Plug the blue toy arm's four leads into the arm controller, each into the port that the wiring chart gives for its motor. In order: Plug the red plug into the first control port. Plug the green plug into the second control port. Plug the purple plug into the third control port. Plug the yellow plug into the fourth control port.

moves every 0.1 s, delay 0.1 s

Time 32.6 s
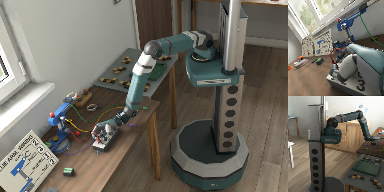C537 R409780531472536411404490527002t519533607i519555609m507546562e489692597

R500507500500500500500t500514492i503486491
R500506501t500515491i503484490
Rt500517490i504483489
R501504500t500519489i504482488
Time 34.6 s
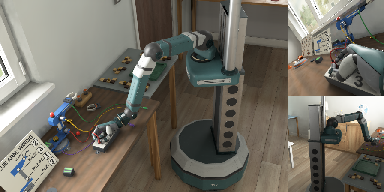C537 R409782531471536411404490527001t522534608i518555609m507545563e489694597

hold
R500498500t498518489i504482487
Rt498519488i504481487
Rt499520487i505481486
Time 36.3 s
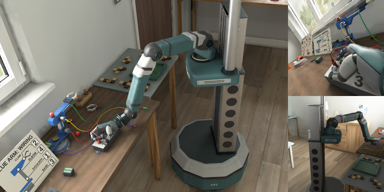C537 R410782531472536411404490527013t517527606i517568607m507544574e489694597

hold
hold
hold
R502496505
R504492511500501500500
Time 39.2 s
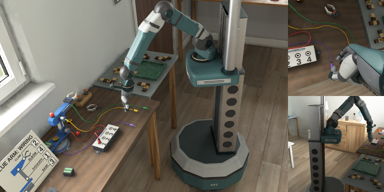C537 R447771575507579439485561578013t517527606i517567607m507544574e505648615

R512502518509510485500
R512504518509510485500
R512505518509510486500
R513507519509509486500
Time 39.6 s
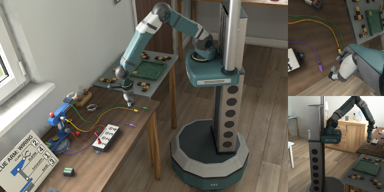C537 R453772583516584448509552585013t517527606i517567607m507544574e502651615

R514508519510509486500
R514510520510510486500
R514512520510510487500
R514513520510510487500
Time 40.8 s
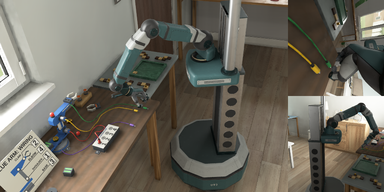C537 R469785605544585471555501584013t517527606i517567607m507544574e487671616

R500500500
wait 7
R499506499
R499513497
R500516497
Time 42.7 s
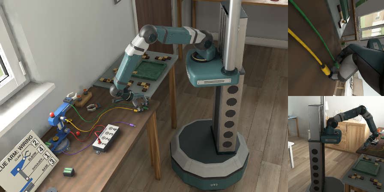C537 R469793604544585471554500584012t517528606i517567607m507544574e484677614

R500501501t501506498i501494498
Rt501505499i501495499m500500497
R500500500m500500497
Ri500499501m500500497
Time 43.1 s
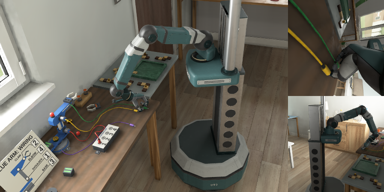C537 R469793604544585471554500584003t518534604i519561605m507544569e484677614

R500499500t500500501m500500497
R500496500m500500497
R500492500t500501501i500498501m500500497
R500487500m500501498
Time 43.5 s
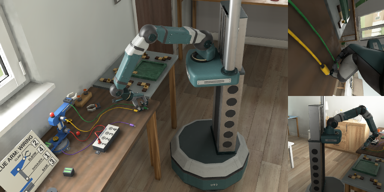C537 R469791604544585471554500584002t518534605i518560607m507544565e485676614

R500486500t500502499i500498500
R500486500t499503501i500497501m499500509
R501490500i500496501
R500495500t500503501
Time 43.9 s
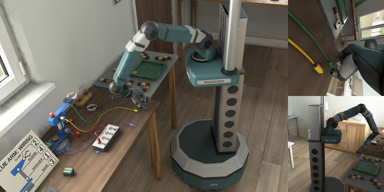C537 R469786604544585471554501584000t517537606i518557608m506543572e486672615

Ri500495500
Rt500502500i500495500m500500501
R500499500t500489500i499512500
R500498500
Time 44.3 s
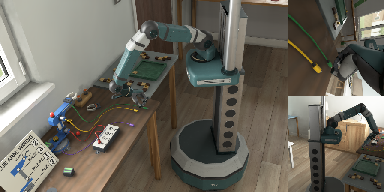C537 R469786604544585471554500584000t517537606i519555608m506543574e487672615

R500497500
hold
hold
hold
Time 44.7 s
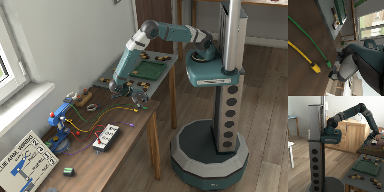C537 R469785604544585471554500584013t518528606i518567608m506544574e487671615

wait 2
R501507500
R501514500
R501516500
R500514500
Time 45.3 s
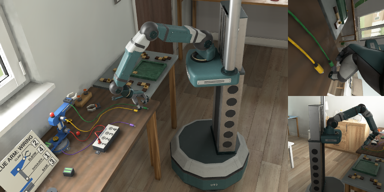C537 R469790604545585471554500584013t518528606i518567608m506544574e486674615

R500512500
R500508500500500500500
R500505500
hold
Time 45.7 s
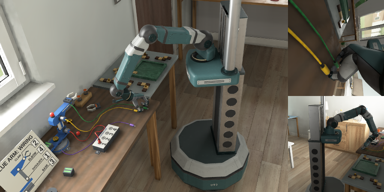C537 R469793604545585471554500584012t517528606i518567607m506544574e484677614

hold
Rt500505500i500495500
hold
hold
Ri500496501
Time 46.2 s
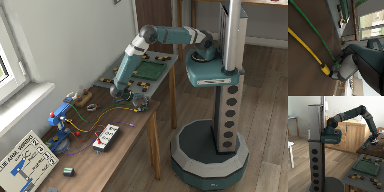C537 R469793604545585471554500584007t517531606i518564607m506543574e484677614

Ri500496501
Rt500501501i500496501
Rt500502500i500495500
Rt500503500
Ri500495500
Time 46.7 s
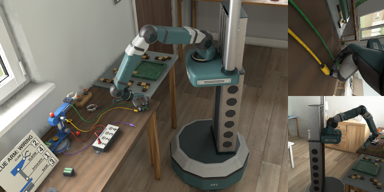C537 R469793604545585471554500584003t517534606i518560607m506543574e485677614

Rt501499500i500499500
Rt501501499i501497499m500500498
Rt501504497i501495497m500500497
Rt501506497i501494497m500500497
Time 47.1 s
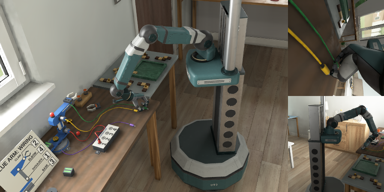C537 R470793604545585471554500584002t517534606i518559607m506543573e485677614

R500499500i501494498m500500497
R500495500m500500497
R500490500t501504498i501495498m500500497
R500486501t500502499i500497499m500500497
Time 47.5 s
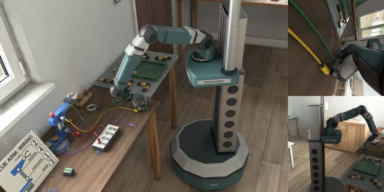C537 R469792604545585471554500584001t518535606i519558607m506544569e485676614

R500486500i500498499m500500497
R500487500m500500497
R500492500m500501498
Ri500497499
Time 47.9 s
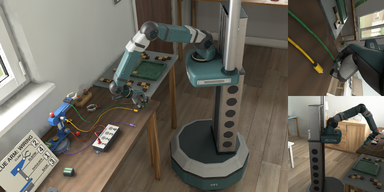C537 R469786604544585471554500584001t518534606i518558607m506544565e487672615

hold
hold
R497497495497498503500t500505499i501495498m500500501
R494493490494496506500t501507497i502493496m501500500
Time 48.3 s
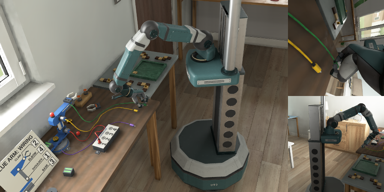C537 R469786604544585471554501584002t518534606i518558608m506544565e487671615

R491490486491493509500t501508497m500500499
R489489483489492511500i501492496
R488488482489491513500m500501498
R488488482489491513500
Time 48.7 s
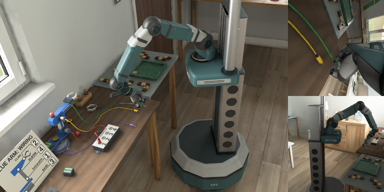C537 R465782597536586464543519588001t518535606i519558608m506545564e492663614

R488487482489490513500
R487487482489490513500
R487488482490490513500
R488489482490490513500
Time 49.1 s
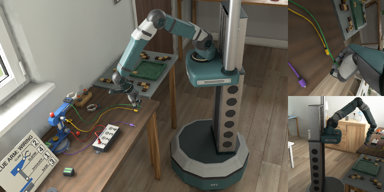C537 R459777589525586455525539589002t518535606i518558608m507545563e498655614

R488491482490490513500
R488492482491490513500t501509496i502491495
R488493482491490514500t501508496i502492495
R488494483491490514500
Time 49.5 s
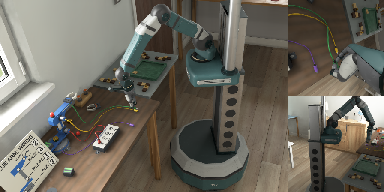C537 R453773580515582446500555583002t518535606i519558608m507545563e503650614

R488495483491490514500t500508496i501491495
R488497483492490514500i501492495
R488498482492490515500i501491495
R488498482492491515500t501510495i502489494
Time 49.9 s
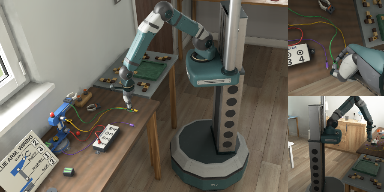C537 R447771573508578438476562575002t518535606i518558608m507545563e506648614

R489499483492491515500t501512494i503488493
R489501483493490515500t501514493i503486492
R489501483493490516500t502515492i502485490
R488501483493491516500t503516491i500484489
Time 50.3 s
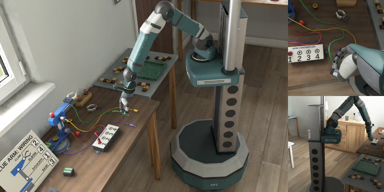C537 R443771566502573432455562565001t516536606i521558608m507545563e506648613

R489501483494491516500
R489502483494491516500
R489502483494492516500
R488502483494492517500
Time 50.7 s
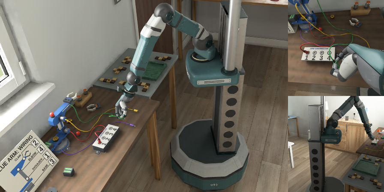C537 R438771558495567426434553553001t518536606i518557608m507545563e504651610

R488501483495492517500
R488502483495492517500
R488502482495493517500
R487502482495493518500
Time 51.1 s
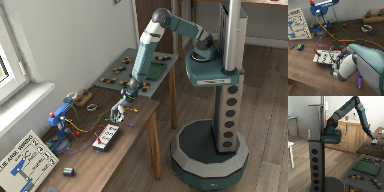C537 R432772551488560421417538541001t518536606i518557608m507545563e501657606

R486503483495494518500
R485504484496495518500
R483505484496495518500
R480506486496496518500
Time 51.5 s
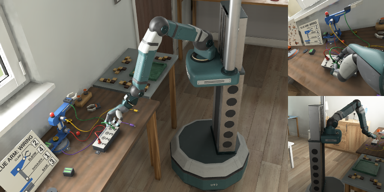C537 R426773543481551416407517531001t518536606i518557608m507545563e496667602

R477509491497498515500
R476511496498500512500
R481509499498500508500
R487506499498501505500
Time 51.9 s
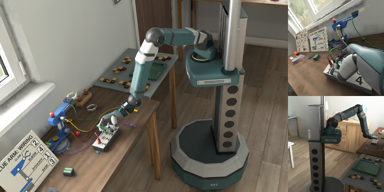C537 R416776540474544414404499528001t518536606i518557608m507545563e491679600

R493502500499500503500i503485491
Rt501512494i502489493m500500499
Rt501508496i502492496
hold
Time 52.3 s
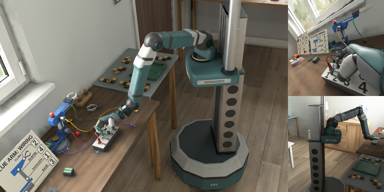C537 R414777539472542414404496529001t518536606i518558608m507545562e490681600

hold
R500504499492502500500m500500501
R499507499486503501500
R499507499489502501500t501509496i501491495
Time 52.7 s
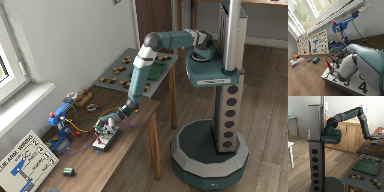C537 R413778539470533411405498531001t518536606i520558608m507545562e489685599

R500503500495501501500t501508496
R501503500
R500505500
R500506500
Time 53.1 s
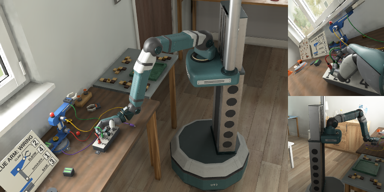C537 R413779539469529409405498532001t518536606i520558608m507545563e489688599

R501507501t500510495i500490494
R501507500t501512494i501488493
R501507500t501513493i502487492
Rt500515492i502485491
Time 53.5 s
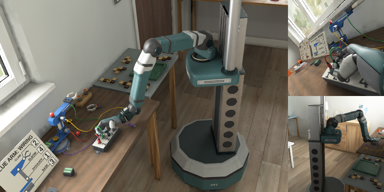C537 R413780539469529409405498532001t520536606i521558608m507545563e489689599

Rt500516491i501484490
Rt501517491i504483489
Rt501517490
R501504501
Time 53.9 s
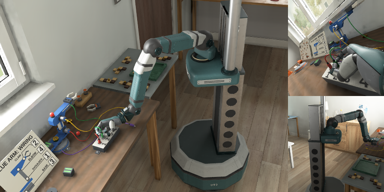C537 R413780539469529409405498532000t519536606i518558608m507545563e489689599

R501501501
R500498501
R500494500
R500494500t500513493i503487492m500500499
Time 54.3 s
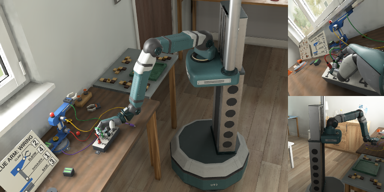C537 R413779539469529409405499532000t519536606i518557608m507545563e489688599

Rt499508496i502491495
Ri502492495
hold
hold
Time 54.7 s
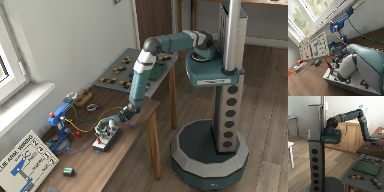C537 R413778539469529409405499532001t518536606i519558608m507545562e489687599

hold
hold
R500501500
R501502500
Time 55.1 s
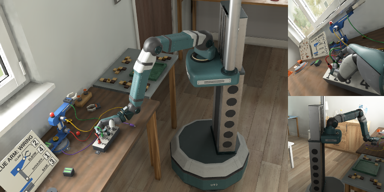C537 R413778539469529409405499532001t518536606i519558608m507545562e489687599

R501504500
R500506500
R500507500
R501507500i501491495m500500501
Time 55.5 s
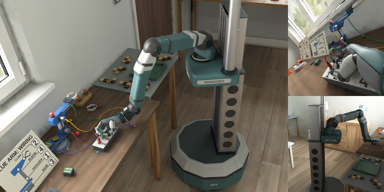C537 R413780539469529409405498532001t518536606i519558608m507545562e489689599

Rt500511495i501489494
R500505500t500512494i502488493
Rt501514493i503486492
Rt501516491i503485490
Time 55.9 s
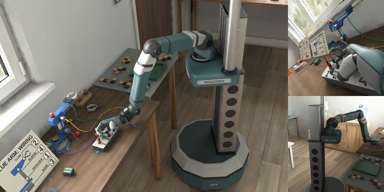C537 R413781539469529409405498532001t519536606i519558608m507545563e488690599

Rt501517490i504483489
R501504500i503483489
R502504501
R503506501
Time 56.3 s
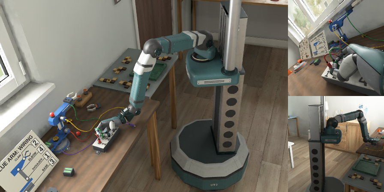C537 R414781539469529409405498532000t520536606i519558608m507545563e488690599

R503508501
R502510501
R502511501
R502512501
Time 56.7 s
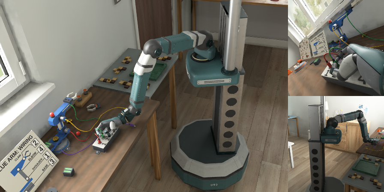C537 R414782539469529409405498532000t520537606i519558608m507545563e488691598

R502511501
hold
R502511500500500498500
hold
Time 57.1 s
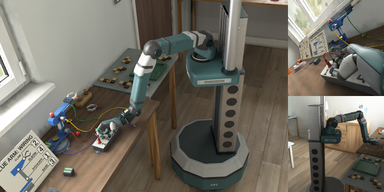C537 R414782539469529409405497531000t520537606i519558608m506545563e488691598

hold
R502506500
R501502500
R501500500
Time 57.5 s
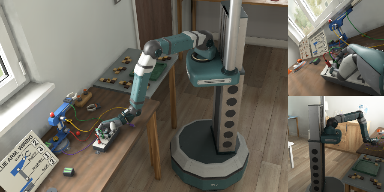C537 R414782539469530410405498531000t520537606i519558608m506545563e488691598

R500498500
hold
hold
hold
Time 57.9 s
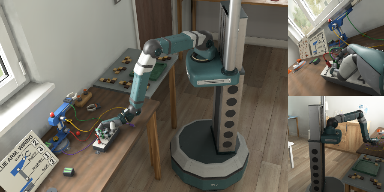C537 R414782539469530409405499532000t519536606i519558608m507545563e488690598

Rt501515491i503485490m500499501
R500500500t500506496i501494495m500499504
Rt499495501i499505499m500499508
Rt499493500i499509500m500499509
Rt499492500i499509500m500500508
